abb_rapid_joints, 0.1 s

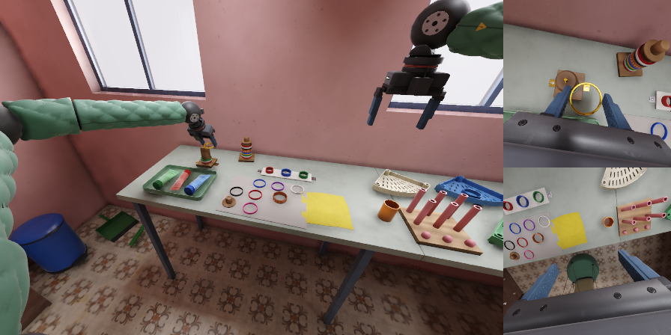R joints 121 49 -99 106 -67 98 -123, 711 -235 375, 0 0 -100, 0 -100 0, 110. L joints 111 59 -117 96 83 -55 -144, 906 438 144, 49 -4 -87, -7 -100 1, 59. Torso joints 563. Base. Camera 149 23 542, 81 21 -55, 25 -97 0
T_ROB_R: MoveAbsJ [120.8,49.2,-99.2,105.9,-67.2,98.2,-123.3], vmax, fine, tool0;
T_ROB_R: g_MoveTo 110.0;
T_ROB_L: MoveAbsJ [111.0,59.1,-116.6,96.0,82.7,-55.1,-143.6], vmax, fine, tool0;
T_ROB_L: g_MoveTo 58.6;
Set_torso [562.8];
Set_base [0.0,0.0,0.0];

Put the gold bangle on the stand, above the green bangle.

T_ROB_R: MoveAbsJ [120.8,49.3,-99.2,106.0,-67.2,98.1,-123.3], vmax, fine, tool0;
T_ROB_L: MoveAbsJ [110.6,58.5,-117.0,90.5,84.9,-53.8,-147.7], vmax, fine, tool0;
T_ROB_L: g_MoveTo 55.8;
